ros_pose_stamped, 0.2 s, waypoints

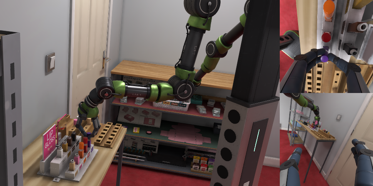R 468 -93 113, -3 100 2, 90 2 43, 126, tips 0 -75 146, 12 74 147, -12 74 147. L 260 623 83, -4 -2 -100, 73 69 -4, 6, tips 0 11 143, 12 -11 145, -12 -14 145. Base. Camera -835 1248 705, 74 -60 -31, -61 -79 10
right_pose: {position: {x: 0.4680, y: -0.0935, z: 0.1134}, orientation: {x: -0.365, y: -0.598, z: -0.596, w: 0.391}}
right_gripper: {position: 0.1261}
right_thumb: {thumb_x: 0.0000, thumb_y: -0.0749, thumb_z: 0.1456}
right_index: {index_x: 0.0115, index_y: 0.0737, index_z: 0.1467}
right_middle: {middle_x: -0.0115, middle_y: 0.0737, middle_z: 0.1467}
left_pose: {position: {x: 0.2602, y: 0.6230, z: 0.0833}, orientation: {x: -0.396, y: -0.918, z: 0.016, w: 0.012}}
left_gripper: {position: 0.0063}
left_thumb: {thumb_x: 0.0000, thumb_y: 0.0111, thumb_z: 0.1431}
left_index: {index_x: 0.0115, index_y: -0.0105, index_z: 0.1454}
left_middle: {middle_x: -0.0115, middle_y: -0.0141, middle_z: 0.1454}
base: {forward: 0.0000, left: 0.0000, turn_left: 0.000}

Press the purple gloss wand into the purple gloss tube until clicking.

right_pose: {position: {x: 0.4687, y: -0.0922, z: 0.1134}, orientation: {x: -0.366, y: -0.599, z: -0.596, w: 0.391}}
right_index: {index_x: 0.0115, index_y: 0.0736, index_z: 0.1468}
right_middle: {middle_x: -0.0115, middle_y: 0.0736, middle_z: 0.1468}
left_pose: {position: {x: 0.2597, y: 0.6208, z: 0.0774}, orientation: {x: -0.396, y: -0.918, z: 0.022, w: 0.012}}
left_gripper: {position: 0.0000}
left_thumb: {thumb_x: 0.0000, thumb_y: 0.0011, thumb_z: 0.1391}
left_index: {index_x: 0.0115, index_y: -0.0015, index_z: 0.1424}
left_middle: {middle_x: -0.0115, middle_y: -0.0051, middle_z: 0.1424}
base: {forward: 0.0000, left: 0.0001, turn_left: 0.000}
